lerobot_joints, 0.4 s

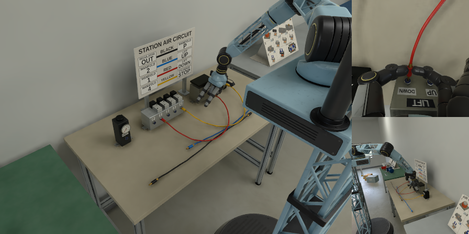R joints 53 88 40 88 -87 33 -63, 696 -255 46, 12 4 -99, -12 99 3, 5, tips 0 -16 157, 30 127 155, 0 12 159, -30 126 155. Torso joints 903. Base. Camera -213 828 1008, 59 -50 -63, -65 -76 0
{"j1.pos": 53.5, "j2.pos": 87.9, "j3.pos": 40.4, "j4.pos": 88.0, "j5.pos": -87.2, "j6.pos": 33.4, "j7.pos": -63.5, "grip.pos": 3, "thumb_x.pos": 0.0, "thumb_y.pos": -16.0, "thumb_z.pos": 157.2, "index_x.pos": 30.3, "index_y.pos": 126.6, "index_z.pos": 155.0, "middle_x.pos": 0.0, "middle_y.pos": 12.3, "middle_z.pos": 159.0, "ring_x.pos": -30.3, "ring_y.pos": 126.4, "ring_z.pos": 155.4, "t1.pos": 903.1, "forward.pos": 0.0, "left.pos": 0.0, "turn_left.pos": 0.0}

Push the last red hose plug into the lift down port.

{"j1.pos": 52.9, "j2.pos": 88.3, "j3.pos": 40.8, "j4.pos": 86.6, "j5.pos": -86.4, "j6.pos": 33.6, "j7.pos": -64.1, "grip.pos": 0, "thumb_x.pos": 0.0, "thumb_y.pos": 1.6, "thumb_z.pos": 146.4, "index_x.pos": 30.3, "index_y.pos": 126.9, "index_z.pos": 154.7, "middle_x.pos": 0.0, "middle_y.pos": -15.8, "middle_z.pos": 139.7, "ring_x.pos": -30.3, "ring_y.pos": 126.5, "ring_z.pos": 155.7, "t1.pos": 903.2, "forward.pos": -0.1, "left.pos": 0.0, "turn_left.pos": 0.0}
